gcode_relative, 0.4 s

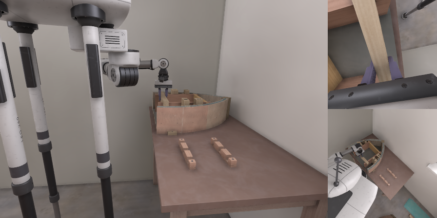R 519 236 145, 0 0 -100, -97 25 0, 29. Base. Camera 110 -807 386, 36 89 -27, 93 -37 2

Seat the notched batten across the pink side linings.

G91 G1 X0.0 Y-0.1 Z4.0 A0.2 B-0.1 C-0.2 S53.3
